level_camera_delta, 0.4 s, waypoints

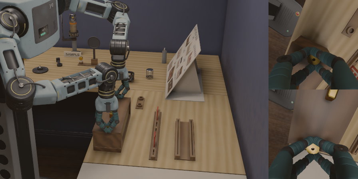R -91 783 1273, 0 100 0, 98 0 18, 0, tips 19 -5 131, 19 6 131, -19 5 132, -19 -4 130. L -60 784 1546, -1 100 0, 94 1 34, 0, tips 20 0 129, 19 -10 132, -19 -2 129, -19 8 132. Base. Camera 895, 1 44 90, 100 -1 0

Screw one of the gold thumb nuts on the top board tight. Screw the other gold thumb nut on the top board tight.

R500500500500615500500t500509496i500486493m500484492r500511494 L499500501500500500500t499493496i500523488m500513493r500479489 B500500500
